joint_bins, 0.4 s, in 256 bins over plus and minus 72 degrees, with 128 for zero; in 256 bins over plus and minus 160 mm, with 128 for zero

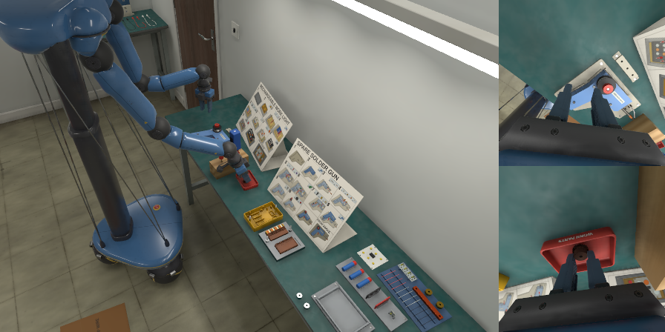R joints 4 21 50 8 -49 -19, 615 -232 29, 38 8 -92, -19 98 0, 21. L joints 0 4 100 0 -103 -124, 461 213 156, 0 0 -100, 82 -57 0, 36. Torso joints 836. Base. Camera 403 -1487 1289, 13 72 -68, 99 -17 1

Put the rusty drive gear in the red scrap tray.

128 127 129 128 128 128 93 128 128 128 128 128 128 97 128 128 128 128
